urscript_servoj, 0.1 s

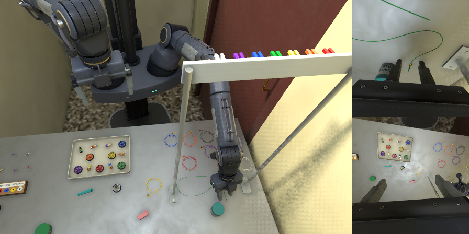R joints -24 23 0 61 -19 103 21, 469 -148 441, 0 0 -100, 0 100 0, 110. L joints 1 75 5 41 -33 47 15, 745 175 24, 34 0 -94, 0 100 0, 37. Torso joints 494. Base. Camera 890 -130 893, -53 24 -82, 35 94 5
servoj([-0.4176, 0.4064, 0.0022, 1.0725, -0.3287, 1.7972, 0.3668]) # right
rq_move(0) # right
servoj([0.0188, 1.3172, 0.0931, 0.7195, -0.5836, 0.8141, 0.2653]) # left
rq_move(169) # left
set_torso([0.494])
set_base([0.000, 0.000, 0.0000])

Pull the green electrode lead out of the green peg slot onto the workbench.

servoj([-0.4178, 0.4056, 0.0023, 1.0736, -0.3288, 1.7968, 0.3672]) # right
servoj([0.0068, 1.2163, 0.0867, 0.8242, -0.5803, 0.8172, 0.2840]) # left
rq_move(158) # left
